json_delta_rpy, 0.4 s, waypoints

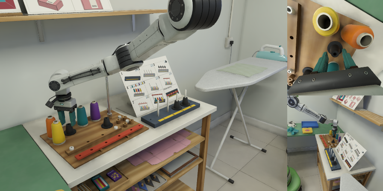R 934 -83 866, 0 0 -100, 98 18 0, 46. Base. Camera 176 641 1396, 40 -84 -38, -91 -42 -2

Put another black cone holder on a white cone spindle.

{"arm": {"position": {"x": -0.5, "y": -0.7, "z": -20.7}, "rotation": {"roll": -0.1, "pitch": -0.1, "yaw": -0.1}}, "base": {"forward": 0.1, "left": 0.0, "turn_left": 0.0}}
